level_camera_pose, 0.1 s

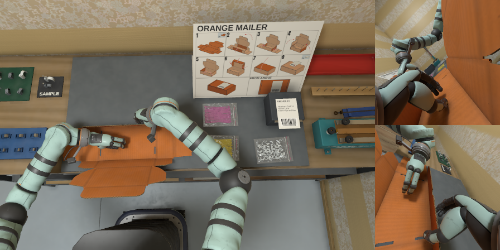R -151 936 271, 1 98 -19, -80 12 58, 45, tips 13 11 104, 18 69 105, 3 68 105. L -255 978 203, 47 88 -5, -88 47 -8, 17, tips 13 -25 104, 18 -55 105, 4 -56 105. Base. Camera 1808, 0 96 28, 100 0 0
R462734318501598481420512558045t500500500i500500500m500500500 L436745301547588495412547492017t500500500i500500500m500500500 B500500500

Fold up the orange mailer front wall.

R463736314501598482410509543041i500492499 L436747301547588495412546492046t493529500m500500499
